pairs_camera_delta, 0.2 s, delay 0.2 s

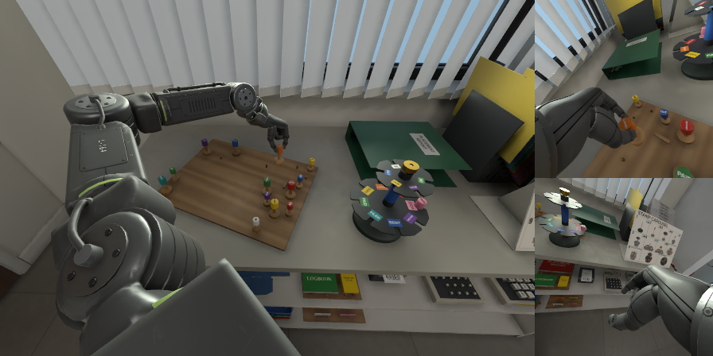R 477 295 201, -22 58 79, 56 -58 59, 26, tips 13 13 104, 13 66 106, 5 37 62, -8 34 56, -18 33 50. L 39 -96 685, 15 83 53, -80 42 -43, 9, tips 13 -24 104, 13 -54 105, 5 -37 56, -8 -34 50, -18 -34 45. Base. Head 49 45. Camera 554, 0 -71 -70

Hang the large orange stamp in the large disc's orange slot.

R: grip=-1 thumb thumb_x=+0 thumb_y=+0 thumb_z=+0 middle middle_x=+0 middle_y=+0 middle_z=+0 ring ring_x=+0 ring_y=+0 ring_z=+0 little little_x=+0 little_y=+0 little_z=+0 | L: position x=+118 y=+29 z=-18 rotation rx=+0.0 ry=+7.1 rz=+7.0 grip=-9 thumb thumb_x=+0 thumb_y=-5 thumb_z=-1 index index_x=+0 index_y=+5 index_z=-2 middle middle_x=+0 middle_y=+0 middle_z=+0 ring ring_x=+0 ring_y=+0 ring_z=+0 little little_x=+0 little_y=+0 little_z=+0 | base forward=+0 left=+0 turn_left=+0.0 | head pan=-0.1 tilt=+0.0
